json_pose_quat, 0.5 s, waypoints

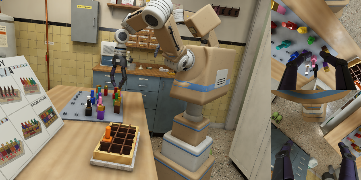R 280 50 1140, 0 0 -100, 0 100 0, 126, tips 0 -74 146, 0 74 147. L 219 491 997, -1 2 -100, -100 -3 1, 20, tips 0 19 146, 0 -18 146. Base. Camera -418 1071 1223, 64 -72 -27, -73 -68 10
{"right": {"position": [0.280, 0.050, 1.140], "rotation": [0.001, 0.000, -1.000, 0.002], "gripper": 0.126, "thumb": [0.000, -0.074, 0.146], "index": [0.000, 0.074, 0.147]}, "left": {"position": [0.219, 0.491, 0.997], "rotation": [0.005, -0.716, 0.698, 0.009], "gripper": 0.020, "thumb": [0.000, 0.019, 0.146], "index": [0.000, -0.018, 0.146]}, "base": [0.000, 0.000, 0.000]}

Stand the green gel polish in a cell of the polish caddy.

{"right": {"position": [0.279, 0.050, 1.140], "rotation": [0.001, 0.000, -1.000, 0.001]}, "left": {"position": [0.242, 0.469, 0.978], "rotation": [0.004, -0.722, 0.691, 0.001], "thumb": [0.000, 0.018, 0.146], "index": [0.000, -0.018, 0.147]}}
